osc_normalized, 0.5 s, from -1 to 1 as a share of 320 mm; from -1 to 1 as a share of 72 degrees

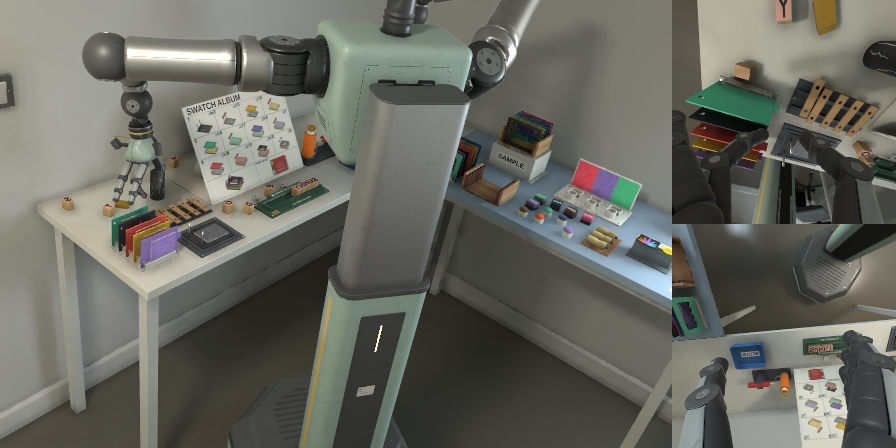R 409 -219 366, 0 0 -100, -50 86 0, 126, tips 0 -75 145, 23 74 147, 0 74 147, -23 74 147. L 335 477 126, -16 -12 -98, 72 -69 -3, 34, tips 0 27 145, 23 -102 129, 0 -25 146, -23 -102 129. Base. Camera -1231 642 1074, 77 -35 -54, -32 -94 15

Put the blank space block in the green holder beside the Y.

[0.000, 0.000, 0.000, 0.000, 0.000, 0.000, -1.00, 0.000, 0.000, 0.000, 0.000, 0.000, 0.000, 0.000, 0.000, 0.000, 0.000, 0.000, 0.000, -0.070, 0.258, -0.138, -0.031, -0.005, -0.149, 0.45, 0.000, 0.000, 0.000, 0.000, 0.000, 0.000, 0.000, 0.000, 0.000, 0.000, 0.000, 0.000, 0.000, 0.000, 0.000]
